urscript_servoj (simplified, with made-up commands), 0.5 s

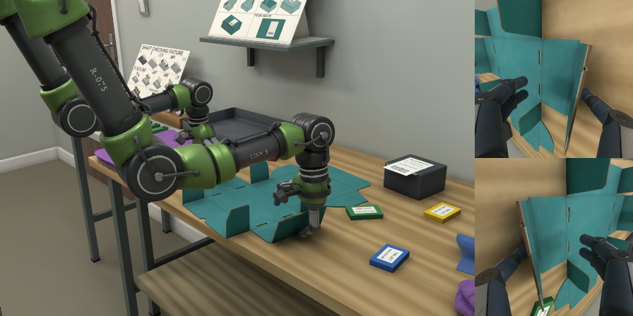R joints 5 15 82 -5 -94 -96, 565 -191 44, 2 57 -82, -3 82 57, 79, tips 0 -48 146, 12 48 147, -12 48 147. L joints 2 14 83 -5 -95 -92, 561 166 44, 3 -57 -82, 2 82 -57, 79, tips 0 48 145, 12 -48 146, -12 -48 146. Torso joints 676. Base. Camera -68 -1004 575, 48 80 -35, 85 -53 -4
right: servoj([0.0832, 0.2583, 1.4317, -0.0861, -1.6443, -1.6683])
right: rq_move(96)
right: set_thumb([0.000, -0.048, 0.146])
right: set_index([0.012, 0.048, 0.147])
right: set_middle([-0.012, 0.048, 0.147])
left: servoj([0.0342, 0.2398, 1.4557, -0.0853, -1.6508, -1.6093])
left: rq_move(95)
left: set_thumb([0.000, 0.048, 0.145])
left: set_index([0.012, -0.048, 0.146])
left: set_middle([-0.012, -0.048, 0.146])
set_torso([0.676])
set_base([0.000, 0.000, 0.0000])

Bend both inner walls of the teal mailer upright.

right: servoj([0.0526, 0.2462, 1.4676, -0.0795, -1.6595, -1.6369])
right: rq_move(95)
right: set_thumb([0.000, -0.049, 0.146])
right: set_index([0.012, 0.047, 0.147])
right: set_middle([-0.012, 0.047, 0.147])
left: servoj([0.0000, 0.2367, 1.4797, -0.0810, -1.6714, -1.5753])
left: rq_move(94)
left: set_thumb([0.000, 0.049, 0.145])
